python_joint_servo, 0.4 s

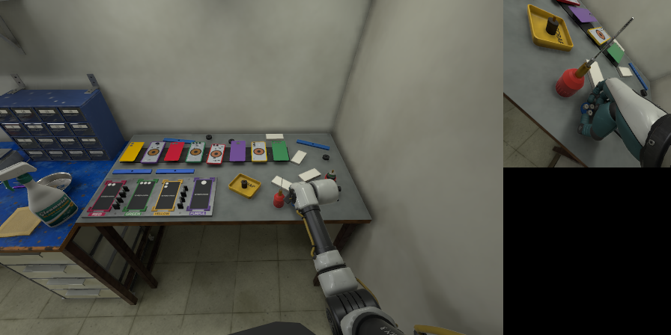R joints 18 11 84 13 -63 -3, 551 -303 -2, 2 1 -100, 100 3 2, 14, tips 17 26 107, 17 66 108, 6 44 67, -10 40 59, -21 40 54. Torso joints 375. Base. Head -13 42. Camera 83 -22 682, 71 -16 -69, -22 -98 0
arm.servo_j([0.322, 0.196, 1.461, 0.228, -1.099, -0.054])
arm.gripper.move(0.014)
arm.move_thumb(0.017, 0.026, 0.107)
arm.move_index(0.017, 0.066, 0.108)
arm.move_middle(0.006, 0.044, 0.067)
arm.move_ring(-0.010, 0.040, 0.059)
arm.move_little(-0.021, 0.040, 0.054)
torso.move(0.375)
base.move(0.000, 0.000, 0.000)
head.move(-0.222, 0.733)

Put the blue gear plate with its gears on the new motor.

arm.servo_j([0.325, 0.206, 1.515, 0.232, -1.155, -0.042])
arm.gripper.move(0.000)
arm.move_thumb(0.017, 0.030, 0.105)
arm.move_index(0.018, 0.060, 0.106)
arm.move_middle(0.006, 0.045, 0.063)
arm.move_ring(-0.011, 0.042, 0.057)
arm.move_little(-0.021, 0.042, 0.051)
